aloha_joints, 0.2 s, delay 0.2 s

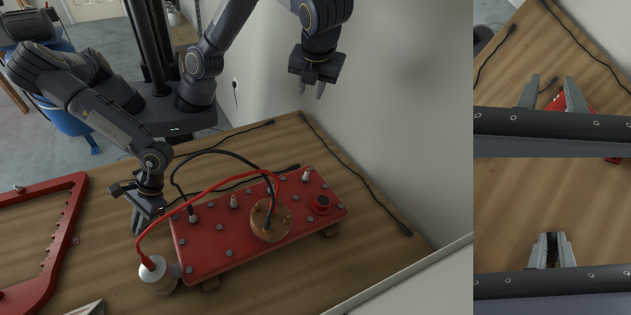R joints -19 68 20 76 -80 72 -59, 582 -15 16, 40 -41 -82, -72 -70 0, 14. L joints 38 17 29 72 -43 103 -48, 384 476 279, -28 20 -94, 58 82 0, 34. Torso joints 502. Base. Camera 884 230 628, -65 7 -76, 11 99 -1
[0.667, 0.298, 0.506, 1.257, -0.746, 1.792, -0.836, 0.31, -0.328, 1.184, 0.347, 1.325, -1.394, 1.250, -1.030, 0.12, 0.502, 0.000, 0.000, 0.000]

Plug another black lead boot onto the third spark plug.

[0.668, 0.296, 0.506, 1.258, -0.745, 1.792, -0.837, 0.31, -0.316, 1.085, 0.435, 1.247, -1.209, 1.340, -1.107, 0.00, 0.502, 0.000, 0.000, 0.000]
